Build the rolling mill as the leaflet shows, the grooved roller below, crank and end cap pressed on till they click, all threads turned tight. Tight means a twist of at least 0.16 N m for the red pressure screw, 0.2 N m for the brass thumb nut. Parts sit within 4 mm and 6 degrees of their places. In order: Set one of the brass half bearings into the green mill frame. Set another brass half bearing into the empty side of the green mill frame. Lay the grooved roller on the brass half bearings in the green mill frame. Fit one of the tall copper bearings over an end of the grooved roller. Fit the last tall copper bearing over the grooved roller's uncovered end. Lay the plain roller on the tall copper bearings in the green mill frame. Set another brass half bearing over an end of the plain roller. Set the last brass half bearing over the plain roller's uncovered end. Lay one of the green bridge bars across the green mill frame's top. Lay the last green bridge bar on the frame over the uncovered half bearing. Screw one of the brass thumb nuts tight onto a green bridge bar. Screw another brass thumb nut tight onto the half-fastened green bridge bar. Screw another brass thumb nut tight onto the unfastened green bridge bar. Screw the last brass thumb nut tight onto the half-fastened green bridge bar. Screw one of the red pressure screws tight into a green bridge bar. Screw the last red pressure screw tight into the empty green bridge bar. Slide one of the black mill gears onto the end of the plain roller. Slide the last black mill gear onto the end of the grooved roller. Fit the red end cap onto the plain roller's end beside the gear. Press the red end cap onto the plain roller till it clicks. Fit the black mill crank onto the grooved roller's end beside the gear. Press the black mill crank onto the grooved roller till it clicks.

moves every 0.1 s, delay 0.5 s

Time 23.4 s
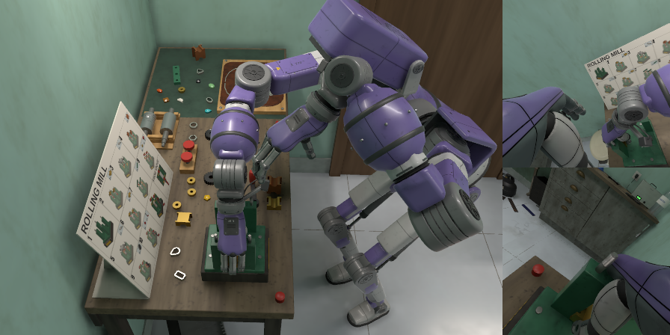C548 R491750403500600503501503400037t515521624i521573625m504573624r487573622e500693498 L516673412500600500594500535096t515512623i521394624m504394625r487393622e581662369

R502447503e501469504
R504440509501501500500
R508436516
R512444526
R516456534502500500500e499472532
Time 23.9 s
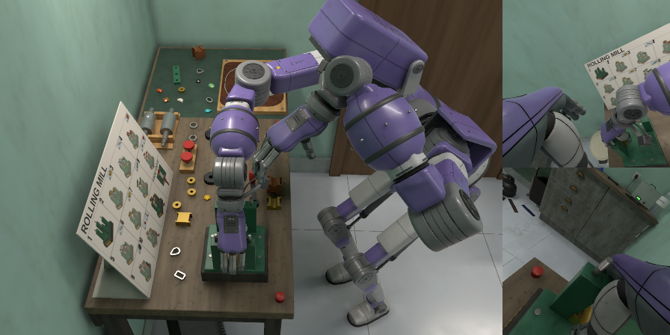C548 R491747403500600503501503400044t515517624i521576625m504576625r487577622e500691499 L516673412500600500594500535096t515512623i521394624m504394625r487393622e581662369

R520475542e498478539
R523492548502501499500e497486547
R524510552502501499500
R525525554502501499500
R525539553502501499500
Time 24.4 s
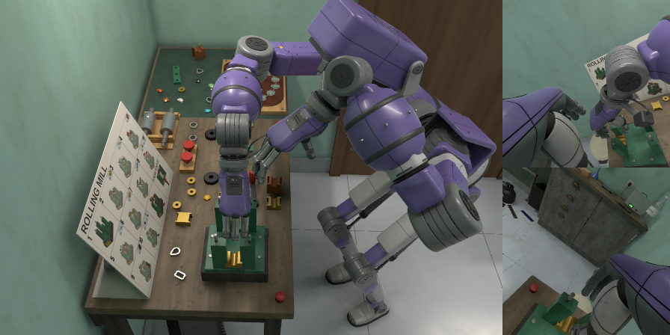C548 R494717409499600503500503400044t515517624i521576625m504576625r487577622e500675505 L516673412500600500594500535096t515512623i521394624m504394625r487393622e581662369

R522547547502501499500e500516542
R520552541502500499500e501518534
R518556536503500499500
R515561531
R511562523502501499500
